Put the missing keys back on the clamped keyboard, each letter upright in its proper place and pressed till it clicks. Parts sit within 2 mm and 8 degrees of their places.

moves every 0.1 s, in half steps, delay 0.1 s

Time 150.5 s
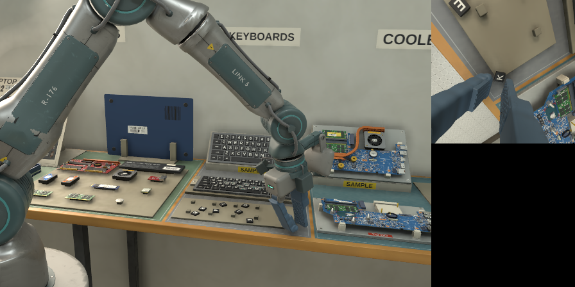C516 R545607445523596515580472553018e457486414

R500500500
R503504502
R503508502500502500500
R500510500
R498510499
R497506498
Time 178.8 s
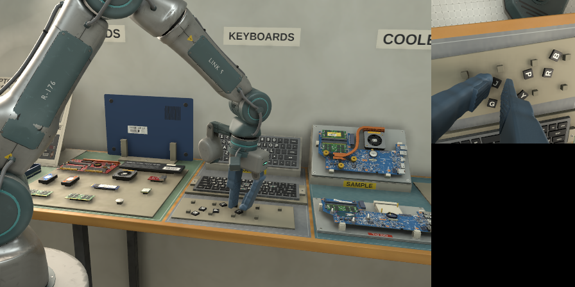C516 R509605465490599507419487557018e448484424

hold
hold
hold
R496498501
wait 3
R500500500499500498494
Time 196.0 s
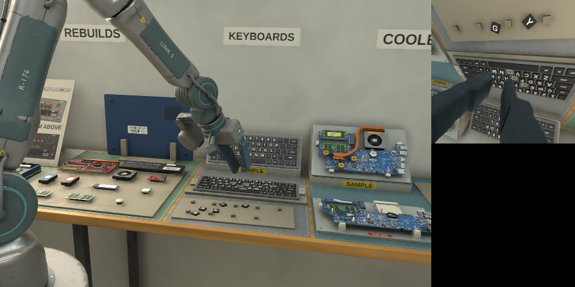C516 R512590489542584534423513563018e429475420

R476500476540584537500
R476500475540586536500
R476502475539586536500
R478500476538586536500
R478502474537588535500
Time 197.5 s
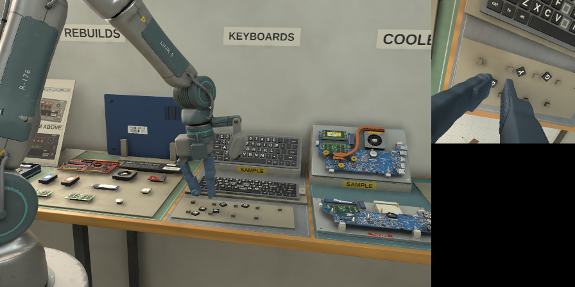C516 R493602468512599497596488476018e430476423

R495522495500514500500
hold
hold
hold
R500500500502496499500
R500502500502494499500
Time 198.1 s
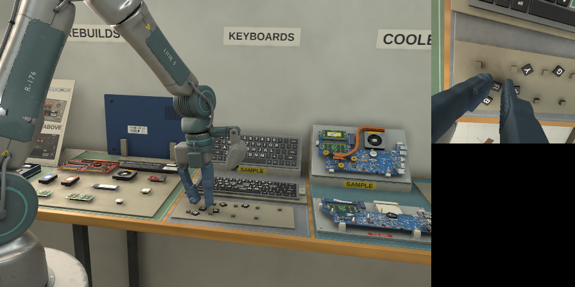C516 R492605468511599496595488470018e431477424

R499504498
R498506499
R498506499
R498504501
R490502501
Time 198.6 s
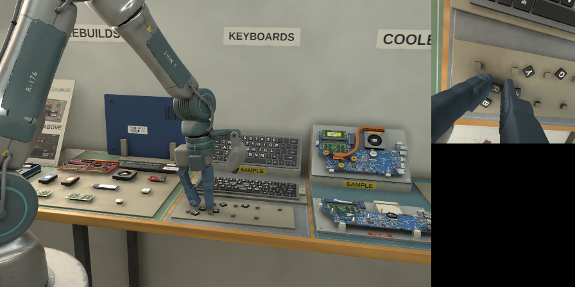C516 R492607468512599497595488473018e432477424

R480498503499496498500
R469496507499482498500
R463498508500466500500
R462500506500450500500
R468498504500436500500
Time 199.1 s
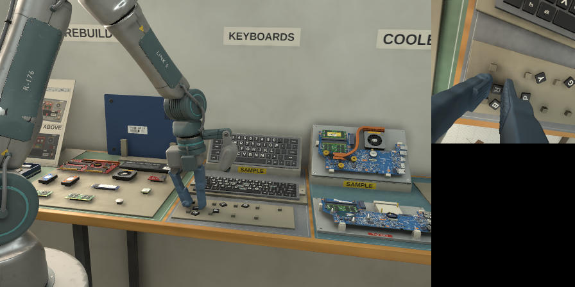C516 R486608469513599498598487486018e429476424

R474498503500428500500
R476498502500426502500
R478498499500426502500
R480498496500426500500
R482498492500426500500
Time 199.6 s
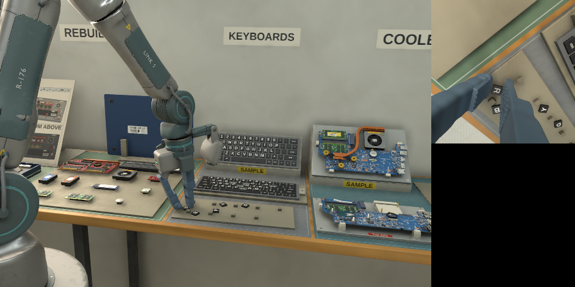C516 R479608470511599506586487549018e425474421

R481498488500428500500
R483498486500436500500
R485498486500444500500
R488500488500462500500
R493498490500478500500
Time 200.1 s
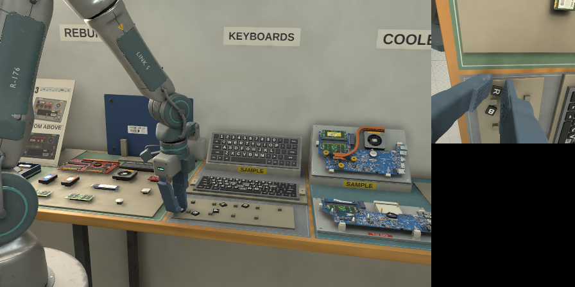C516 R475607467506599512542487590018e423473417

hold
hold
hold
R497498497498506501500
R497498492498512501500
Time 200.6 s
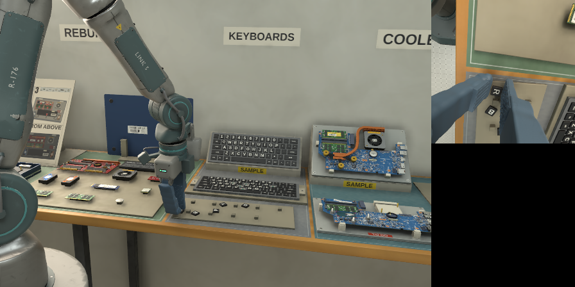C516 R474608466504599512533487594018e423472416

R496498489498522501500
R495498487500532500500
R494498487500534500500
R496498488499534498500
R496498490499532498500
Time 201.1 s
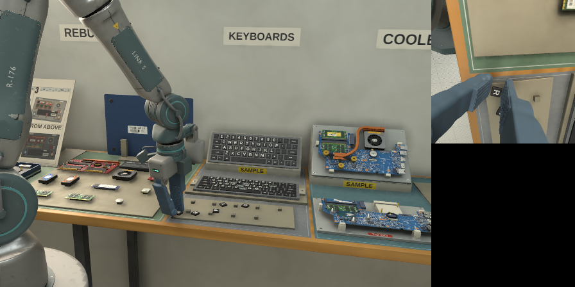C516 R474607464506599510553488584018e422472415

R496498491500530500500
R494498489500528500500
R493498490500526500500
R496498493500520500500
R497496494500512500500
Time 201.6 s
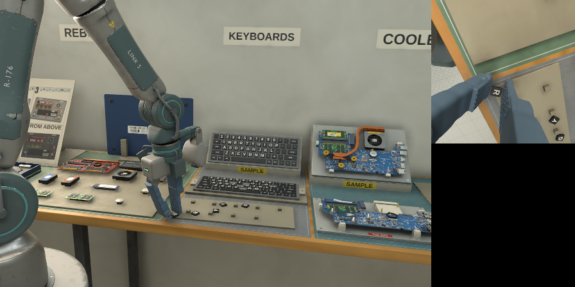C516 R473608461509599507574488566018e420471414

R497490497501502498500
R498484499501488498500
R497488497503458497500
R494496495505428497500
R492498494507414496500
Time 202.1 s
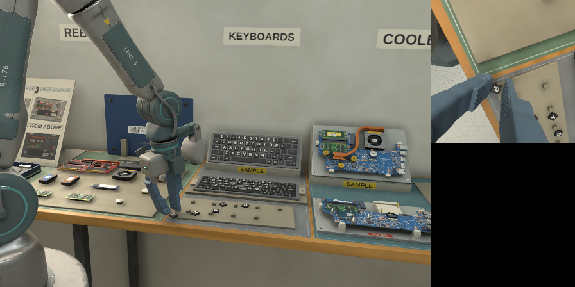C516 R472606461509599511562486577018e418471411

R491498494508412497500
R490500493508412499500
R490500492508412500500
R489500491508412501500
R489500491508412503500
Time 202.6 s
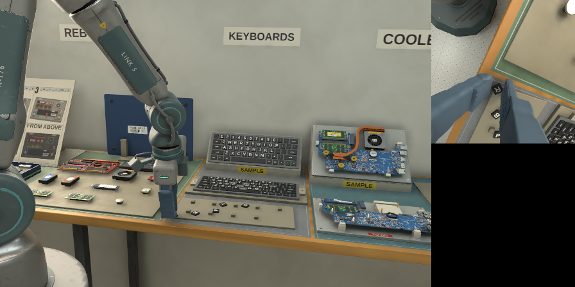C516 R470606459498598521494479598018e419471410

R489498493506424501500
R492498494504444502500
R494498494503468502500
R498500496502488501500
R498498499
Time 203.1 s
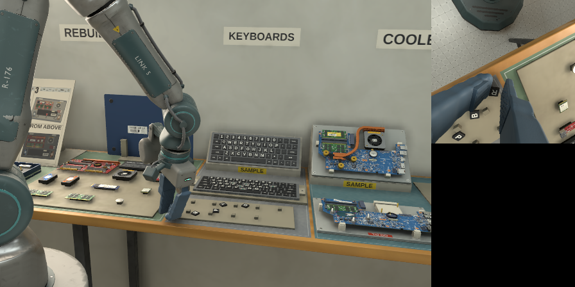C516 R468606458483596522441473576018e424472411

hold
hold
R499500502
R498504503500496500500
R498508503
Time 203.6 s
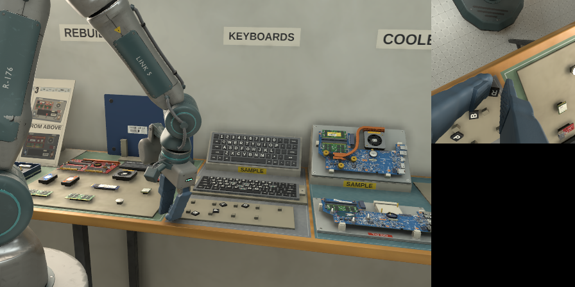C516 R468606458483596521440473576018e425472412

R499510502
R498510499
R498508499
R498504499
hold
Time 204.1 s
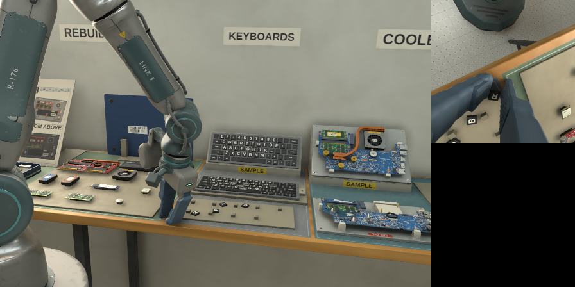C516 R468609458483596521439473575018e427473413

hold
R497500500500500500494
hold
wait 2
R497498500
R497494500
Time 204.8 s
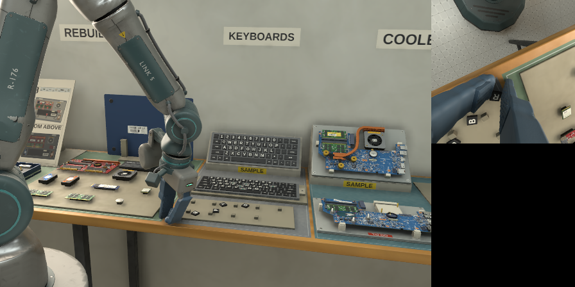C516 R468609458483596521439473575014e427473413

R497486500
R498478499
R498474499
R498482499
hold
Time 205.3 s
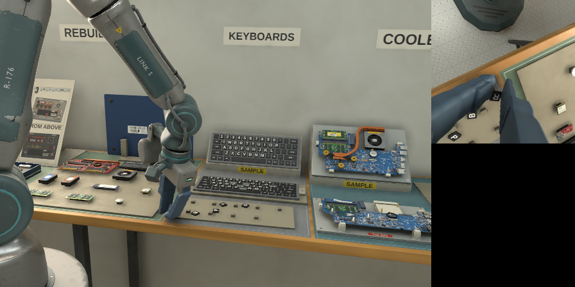C516 R468605458483596521439473575014e425472412

hold
hold
R498494499
R500476503501496498500
R508458509504492493500
R521452518505478473500
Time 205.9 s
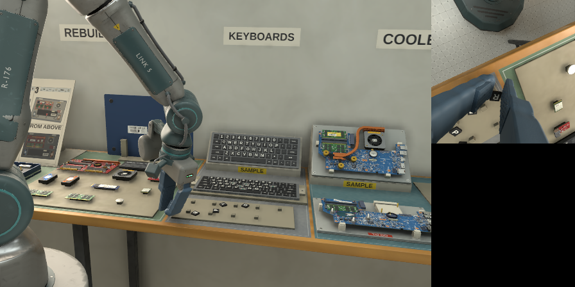C516 R468603459483596521439473574014e423472411

R533456529505464449500
R541462538506458431500
R548470546508456427500
R555476559507454437500
R565480572503454451500
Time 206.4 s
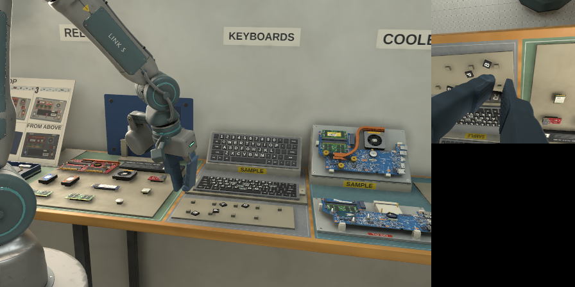C516 R479592469525593528412511545014e409469405

R572486584498462467500
R576490590496474483500
R573498590493488505500
R565504582489498525500
R549512565479500548500
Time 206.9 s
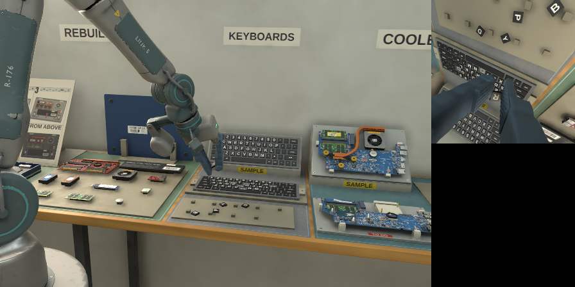C516 R497590489533588533406527521014e422472417

R530518549470498564500
R520526537467494570500
R514534532470492569500
R510542521480494546500
R506542509491496520500
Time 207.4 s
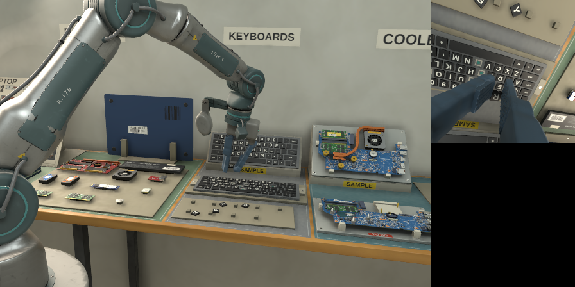C516 R506596503479597508404478517014e453494442

R498524502
R496508501500500500500
R498500500
hold
hold
